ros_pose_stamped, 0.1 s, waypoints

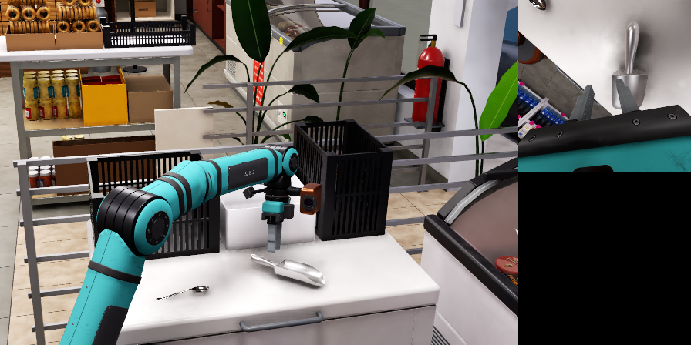R 873 -73 878, -28 -12 -95, 93 21 -30, 38. Camera -586 -835 1756, 81 45 -38, 50 -87 3
pose: {position: {x: 0.8725, y: -0.0732, z: 0.8778}, orientation: {x: -0.615, y: -0.774, z: 0.134, w: 0.072}}
gripper: {position: 0.0380}

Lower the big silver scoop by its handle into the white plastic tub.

pose: {position: {x: 0.9039, y: -0.0642, z: 0.8752}, orientation: {x: -0.667, y: -0.730, z: 0.119, w: 0.089}}
